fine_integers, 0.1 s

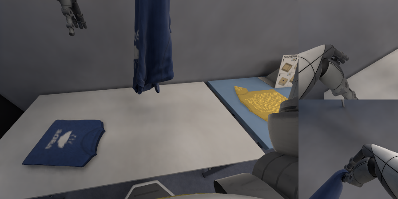R 607 -130 943, 72 27 -65, 61 22 76, 0, tips 17 39 135, 25 54 136, 9 57 138, -11 52 132. L 677 181 553, 0 0 -100, -100 0 0, 104, tips 9 10 133, 25 -112 135, 6 -113 135, -11 -113 131. Base. Head -10 45. Camera 136 -14 646, 69 -12 -71, -17 -98 0
60688,-13039,94345,14208,20366,9465,6,1659,3935,13530,2516,5407,13564,867,5716,13805,-1098,5166,13158,67675,18110,55292,22208,-22210,-27,10370,876,998,13307,2488,-11246,13485,650,-11256,13532,-1132,-11327,13127,0,0,0,-1746,7859

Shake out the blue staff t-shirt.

60690,-13106,94340,14201,20339,9503,0,2260,8235,11327,1897,3112,12372,499,4017,12854,-1099,5188,13157,67688,18094,55287,22212,-22214,-18,10370,876,998,13307,2488,-11246,13485,650,-11256,13532,-1132,-11327,13127,1,0,0,-1739,7859
